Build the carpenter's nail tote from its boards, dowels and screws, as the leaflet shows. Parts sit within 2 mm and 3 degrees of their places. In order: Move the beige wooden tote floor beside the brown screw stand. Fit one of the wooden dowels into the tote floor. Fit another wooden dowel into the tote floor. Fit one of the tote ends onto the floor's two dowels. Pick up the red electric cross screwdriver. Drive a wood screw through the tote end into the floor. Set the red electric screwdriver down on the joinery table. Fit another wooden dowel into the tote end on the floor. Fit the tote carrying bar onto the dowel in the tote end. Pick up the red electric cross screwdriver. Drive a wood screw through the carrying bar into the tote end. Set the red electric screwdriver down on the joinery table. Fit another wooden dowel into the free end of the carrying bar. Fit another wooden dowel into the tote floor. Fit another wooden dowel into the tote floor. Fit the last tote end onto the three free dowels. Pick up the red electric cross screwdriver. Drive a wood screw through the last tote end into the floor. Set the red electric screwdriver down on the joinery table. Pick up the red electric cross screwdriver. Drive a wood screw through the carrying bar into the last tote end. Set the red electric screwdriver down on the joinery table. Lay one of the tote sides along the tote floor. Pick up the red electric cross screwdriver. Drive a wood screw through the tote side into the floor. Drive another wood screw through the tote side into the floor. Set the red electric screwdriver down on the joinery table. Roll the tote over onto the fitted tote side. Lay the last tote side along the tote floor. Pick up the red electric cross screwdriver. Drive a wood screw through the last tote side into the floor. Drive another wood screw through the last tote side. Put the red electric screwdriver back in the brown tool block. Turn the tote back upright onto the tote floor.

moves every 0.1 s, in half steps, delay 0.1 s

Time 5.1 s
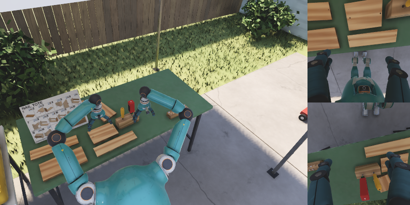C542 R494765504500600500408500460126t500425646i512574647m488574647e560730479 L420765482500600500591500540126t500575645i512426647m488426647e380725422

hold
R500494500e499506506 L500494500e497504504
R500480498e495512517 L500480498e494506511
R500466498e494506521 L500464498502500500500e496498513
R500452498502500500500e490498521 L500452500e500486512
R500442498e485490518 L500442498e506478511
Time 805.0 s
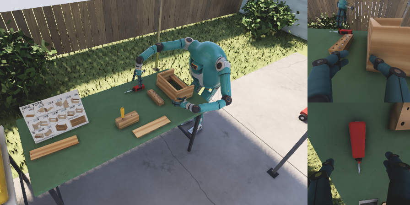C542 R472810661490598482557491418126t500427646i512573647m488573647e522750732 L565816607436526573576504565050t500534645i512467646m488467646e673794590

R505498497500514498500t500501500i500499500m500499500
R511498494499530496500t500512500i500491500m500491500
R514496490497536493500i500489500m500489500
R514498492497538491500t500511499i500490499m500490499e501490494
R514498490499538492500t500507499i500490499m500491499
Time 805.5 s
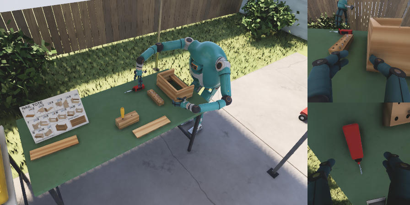C542 R474809660490598483538488408110t500437646i512564647m488564647e523749731 L565816607436526573576504565050t500534645i512467646m488467646e673794590

R515496492499536494500t500506500i500490500m500490500
R515496492499536494500t500505500i500489500m500489500
R514496492497536493500t500505500i500488500m500488500
R514498490497536493500t500506500i500489497m500489498
R514498492499538494500t500507500i500489492m500489493
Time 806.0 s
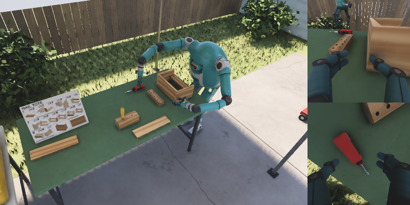C542 R478808658491598485504485401085t500446646i512548647m488548647e523748730 L565816607436526573576504565050t500534645i512467646m488467646e673794589

R514496490499538494500t500508500i500487486m500488487
R516496491499536494500t500509497i500488487m500488486
R515498492499536494500t500509493i500489491m500489490
R514498492499538494500t500509490i500490496m500490495
R514496492499538494500t500512487i500490499m500490499
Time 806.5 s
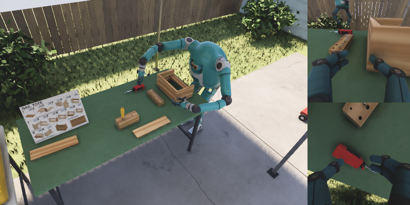C542 R482808656492599487468485406053t500459641i512529631m488529631e524748728 L565816607436526573576504565050t500534645i512467646m488467646e673794589

R514496490499536494500t500511490i500489500m500488500
R515498492499536496500t500508494i500495500m500495500e501492494
R515498492499538496500t500506498i500495500m500495500
R514496492499538496500t500505500m500497500
R514498492499536494500t500505500
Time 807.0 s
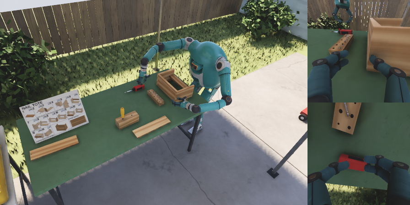C542 R486807654493599489437487423029t500473629i512518631m488518631e524747726 L565816607436526573576504565050t500534645i512467646m488467646e673794590

R514498492499536494500t500507500
R514498490501538496500t500506500
R516496491501538496500t500505500
R515496492499536496500t500501499i500498499m500499499
R514496492499536496500t500504498i500496498m500496498
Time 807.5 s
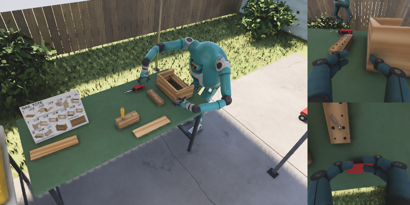C542 R490806651494599491414490449019t500481630i512516631m488516631e525747724 L565816607436526573576504565050t500534645i512467646m488467646e673794590

R512498492501536496500t500501499i500499499m500499499
R509498493500522498500t500504499i500497499m500497499
Rt500500501i500502501m500502501
Rt500500501
hold
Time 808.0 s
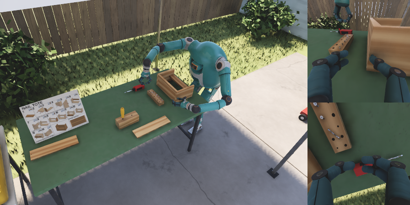C542 R492806650494600492406492468014t500483629i512514630m488514630e525747723 L565816607436526573576504565050t500534645i512467646m488467646e673794590

R500500500500502498500
R507500497500516498500e501492496
R512498492500530498500
R514496492501536496500
R516496491499538496500
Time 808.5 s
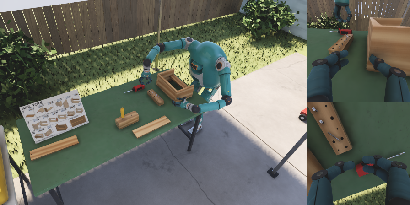C542 R494805649495600493402494482016t500483629i512516630m488516630e526746722 L565816607436526573576504565050t500534645i512467646m488467646e673794589

R515498492499538496500
R514498492501538496500
R514496492501536496500
R514496490500536498500
R516498491500538498500
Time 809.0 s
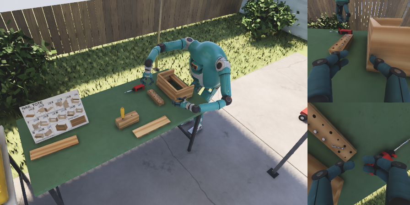C542 R498804647497600494401498517016t500483629i512516630m488516630e527745720 L565816607436526573576504565050t500534645i512467646m488467646e673794589

R516498491502538498500
R514496492502538498500e506490489
R514496492500538498500
R514498492501536496500
R514498492501536496500
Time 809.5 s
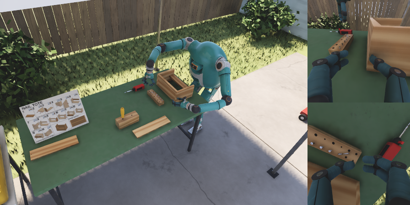C542 R502804645497600497414499550016t500483629i512516630m488516630e528744717 L565816607436526573576504565050t500534645i512467646m488467646e673794589

R514496490500538498500
R515496492500538498500
R515498492502536498500
R514498492502538498500
R514498492502538498500
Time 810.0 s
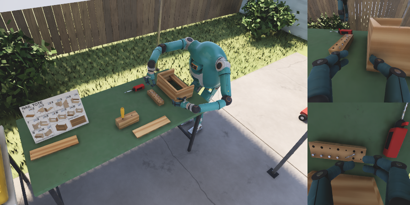C542 R506803643499600499436500577016t500483629i512516630m488516630e530744715 L565816607436526573576504565050t500534645i512467646m488467646e673794589

R514500492502536498500
R512502492500536500500
R509508493500534500500e504498490
R509526497500520498500
R507542497
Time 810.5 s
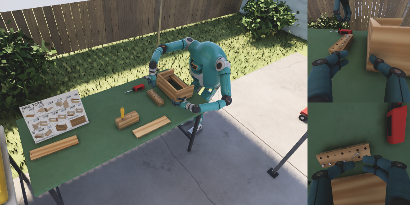C542 R509804641499600500464500593016t500483629i512516630m488516630e531745713 L565816607436526573576504565050t500534645i512467646m488467646e673794590

R502548498
R500540500
R500524500
R500508500
hold
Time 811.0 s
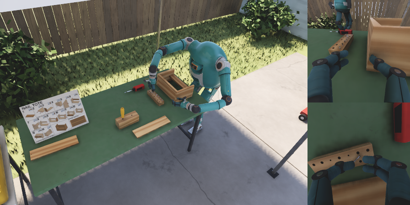C542 R509814641500600500465500594016t500483629i512516630m488516630e531750712 L565816607436526573576504565050t500534645i512467646m488467646e673794590

hold
R500510500
R500520498502498500500
R502528498
R502526498500498500500
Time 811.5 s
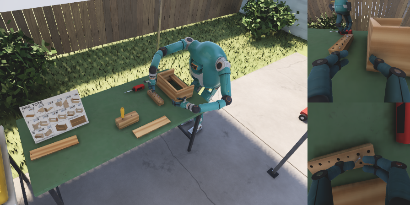C542 R510817640500600501464499593016t500483629i512516630m488516630e532752711 L565816607436526573576504565050t500534645i512467646m488467646e673794590

R500524500500498500500
R500520500
R500516500500498500500
R500514500
R500514500
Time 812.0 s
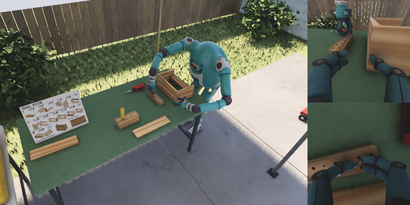C542 R510822640500600501462500593016t500483629i512516630m488516630e533754711 L565816607436526573576504565050t500534645i512467646m488467646e673794590

R500512500
R500506500
R500502500
hold
Rt500500501
hold
R498504500
R498504502
Rt500499501
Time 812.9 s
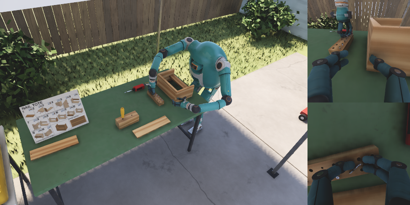C542 R510824640500600500462500593015t500483629i512516630m488516630e533755710 L565816607436526573576504565050t500534645i512467646m488467646e673794590

hold
R498504502
hold
Rt500503501i500496501m500496501
Rt500504500m500495500
Rt500504500i500495500
Rt500504500i500495500m500495500
Ri500495500m500495500
Rt500503500i500495500
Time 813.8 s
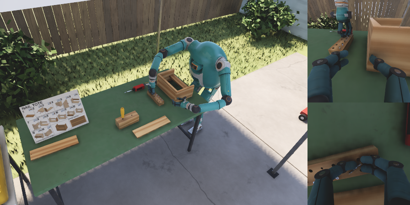C542 R509824640500600500462500593005t500488629i512510630m488510630e533755711 L565816607436526573576504565050t500534645i512467646m488467646e673794590

Rt500503500i500495500m500495500
Rt500503500
Rt500503501
Rt500504501
Rt500499500
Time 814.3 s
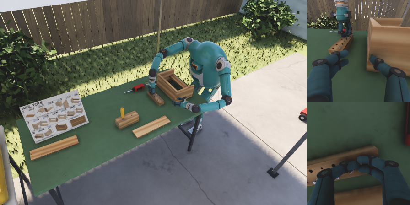C542 R509824640500600500462500593000t500492629i512505630m488505630e533755710 L565816607436526573576504565050t500534645i512467646m488467646e673794590

Rt500501498i500499499m500498498
hold
Rt500502499i500498499m500497499
Ri500499500
hold
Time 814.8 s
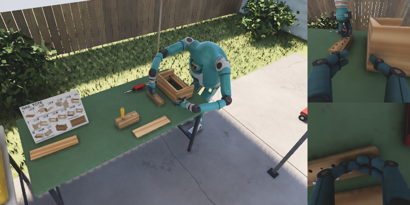C542 R509824640500600500462500593000t500492628i512503629m488505630e533755710 L565816607436526573576504565050t500534645i512467646m488467646e673794590

Ri500499500
hold
R500496500
R500490500
R500484500
R500484500
R500484500
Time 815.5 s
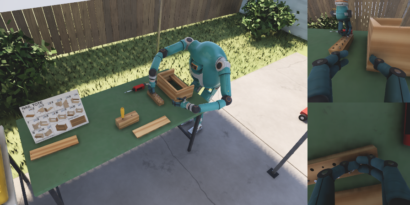C542 R509822640500600501462499593000t500492629i512503630m488504630e532754711 L565816607436526573576504565050t500534645i512467646m488467646e673794590

R500484500
R500478500e498480500
R500474500
R500470500
R500476500
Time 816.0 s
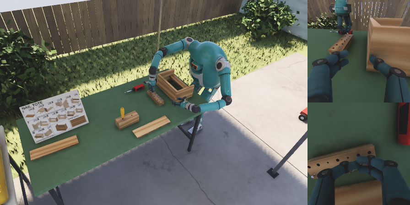C542 R509816640500600501462500593000t500492629i512503630m488504630e532750711 L565816607436526573576504565050t500534645i512467646m488467646e673794590

R500484500
hold
R500500500
hold
R500500500500498500500
R500498502492488499500
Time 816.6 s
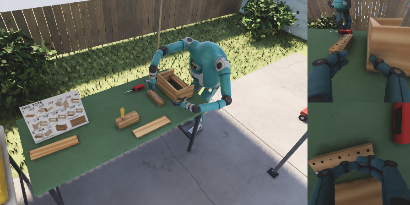C542 R509813640500600501462500593000t500492629i512503630m488504630e532749711 L565816607436526573576504565050t500534645i512467646m488467646e673794590

R499496504484476497500
R499496506480470497500
R501496506480468497500
R501496506480468497500
R499496506478468496500
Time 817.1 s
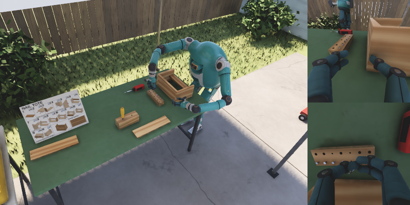C542 R509812641504599486442513580000t500492629i512503630m488504630e526750723 L565816607436526573576504565050t500534645i512467646m488467646e673794590

R499496506478468496500
R499496506480468497500
R501494504478470500500
R501496506477470504500
R501496506477470506500
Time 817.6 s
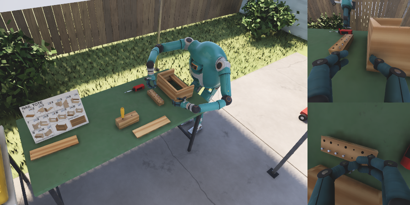C542 R510810642512594469422528555000t500492629i512503630m488504630e522754734 L565816607436526573576504565050t500534645i512467646m488467646e673794590

R499496506477472504500e491508539
R499496504477472504500
R499496504477470506500
R501496506475470506500
R499496506475472506500
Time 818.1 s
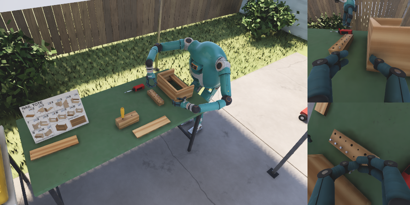C542 R510809643518586453409532525000t500492629i512503630m488504630e520758744 L565816607436526573576504565050t500534645i512467646m488467646e673794589

R501496506476474508500
R501496504476476512500
R501496504474476512500
R499496506474476512500
R499496506473476514500
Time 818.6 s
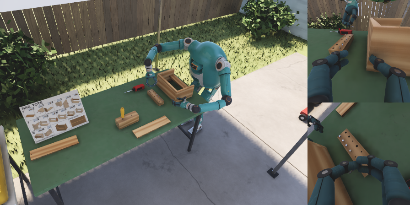C542 R510807644523575438404526495000t500492629i512503630m488504630e521764752 L565816607436526573576504565050t500534645i512467646m488467646e673794589

R501496504473476514500
R501498504473476514500
R499498506473478514500
R501498506473480516500
R501496504471482517500
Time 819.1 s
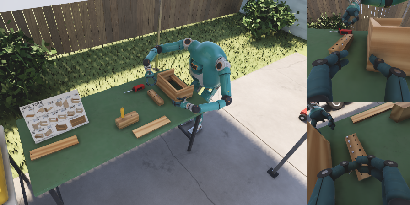C542 R510806646529562427405509470000t500492629i512503630m488504630e523772758 L565816607436526573576504565050t500534645i512467646m488467646e673794589

R501496504471482517500
R501496504471484517500
R501498504470484519500
R501498504470484519500
R499496504472484520500
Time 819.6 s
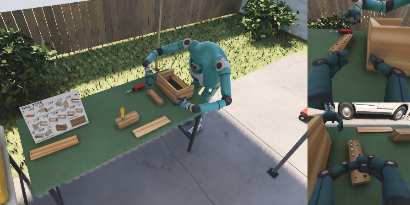C542 R510804647532545417412483457000t500492629i512503630m488504630e526782762 L565816607436526573576504565050t500534645i512467646m488467646e673794589

R502496502472486520500
R502498502470488521500e517530505
R501498504470490521500
R501496504470492521500
R501500504470492521500
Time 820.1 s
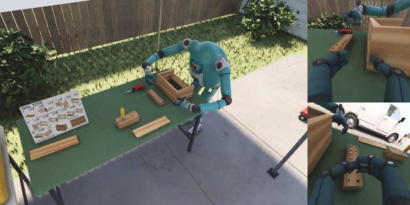C542 R510803648535528410423454456000t500492629i512503630m488504630e531791763 L565816607436526573576504565050t500534645i512467646m488467646e673794590

R501498504470492523500
R502500502470494521500
R502506502475494518500
R502512502481494515500
R500522502488496508500
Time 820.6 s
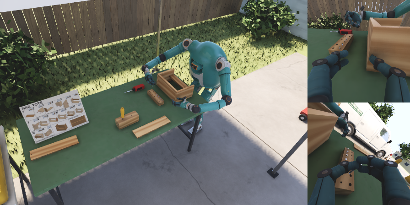C542 R511803649537510408436431467000t500492629i512503630m488504630e537800760 L565816607436526573576504565050t500534645i512467646m488467646e673794590

R500532500
R500536500
R500532500
R500520500
hold
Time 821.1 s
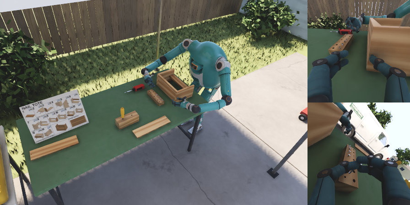C542 R511811649538508408438428468000t500492629i512503630m488504630e539803758 L565816607436526573576504565050t500534645i512467646m488467646e673794590

hold
hold
R499504504496506497500
R497510506491510494500
R497508506m500497499
hold
